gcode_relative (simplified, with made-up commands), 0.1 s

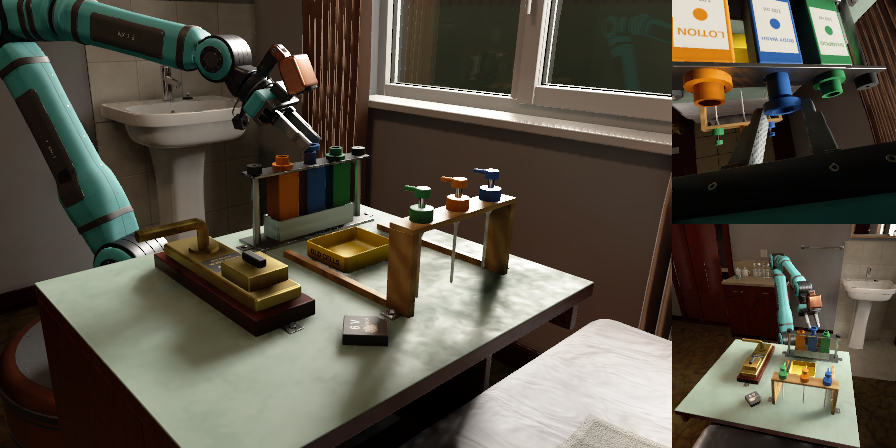R 448 190 178, 69 34 -64, -44 90 0, 37. Camera 1263 -512 386, -68 65 -33, 69 73 1

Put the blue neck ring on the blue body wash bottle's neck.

G91 G1 X0.1 Y0.0 Z-1.7 A0.0 B0.0 C0.0 S0.6
